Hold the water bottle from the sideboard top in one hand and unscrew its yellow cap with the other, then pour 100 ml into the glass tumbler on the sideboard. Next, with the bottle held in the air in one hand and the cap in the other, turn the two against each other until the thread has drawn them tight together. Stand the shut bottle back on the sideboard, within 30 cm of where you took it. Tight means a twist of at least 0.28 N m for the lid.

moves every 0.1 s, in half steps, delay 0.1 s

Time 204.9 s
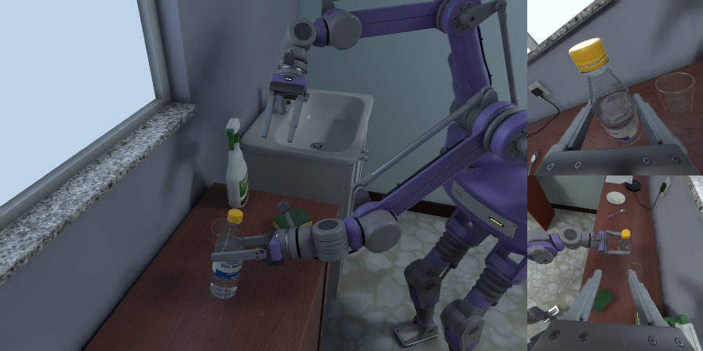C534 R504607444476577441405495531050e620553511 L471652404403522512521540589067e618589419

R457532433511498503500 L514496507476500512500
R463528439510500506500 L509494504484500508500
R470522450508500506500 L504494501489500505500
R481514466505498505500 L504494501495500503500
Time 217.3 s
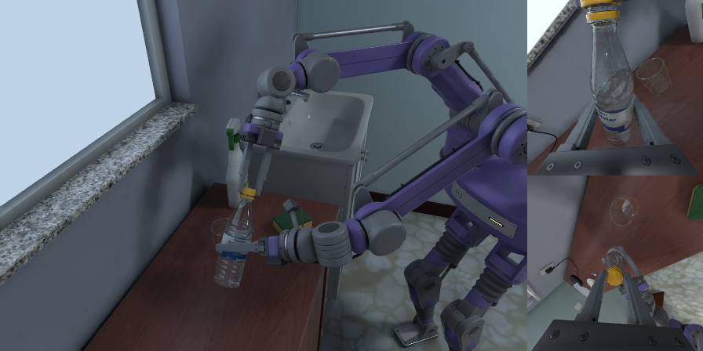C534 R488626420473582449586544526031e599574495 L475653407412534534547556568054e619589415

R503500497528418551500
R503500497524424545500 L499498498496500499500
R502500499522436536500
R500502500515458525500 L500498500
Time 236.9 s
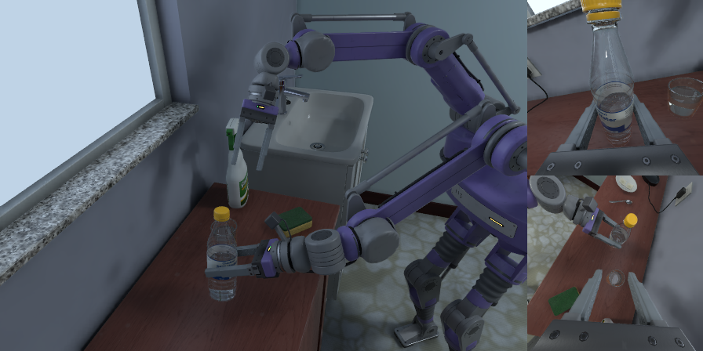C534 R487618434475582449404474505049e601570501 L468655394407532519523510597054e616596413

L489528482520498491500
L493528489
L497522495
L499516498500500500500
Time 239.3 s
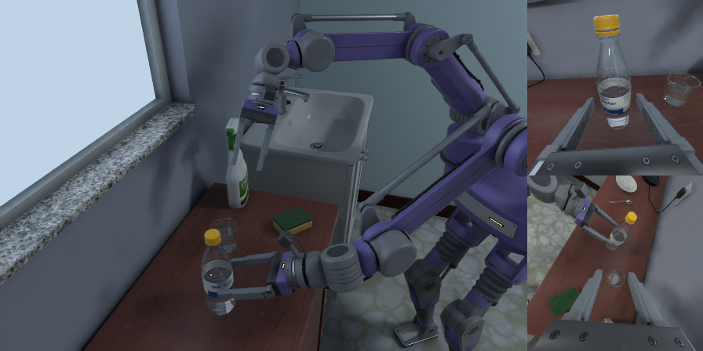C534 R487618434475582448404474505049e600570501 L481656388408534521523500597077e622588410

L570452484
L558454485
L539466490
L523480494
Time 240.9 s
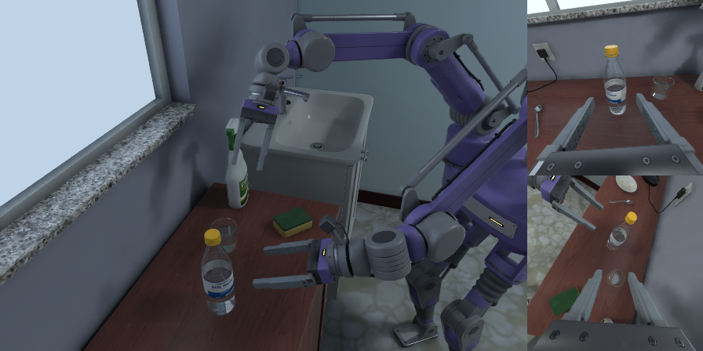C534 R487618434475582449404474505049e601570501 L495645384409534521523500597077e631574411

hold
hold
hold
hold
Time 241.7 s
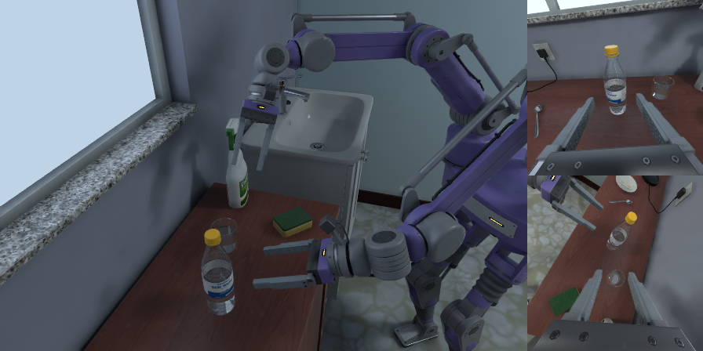C534 R487618434475582449404474505049e601570501 L495645384409534521523500597077e631574411

hold
hold
hold
hold
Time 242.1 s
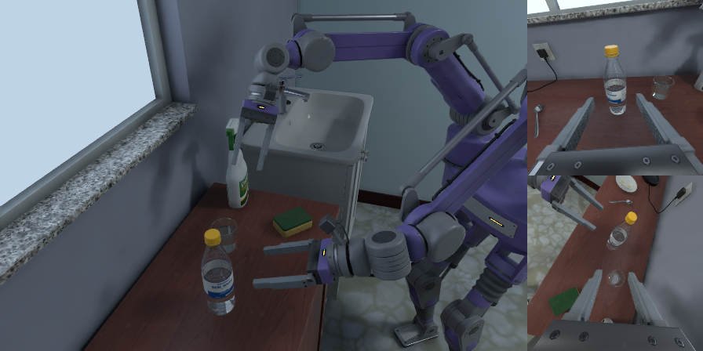C534 R487618434475582449404474505049e601570501 L495645384409534521523500597077e631574411

done
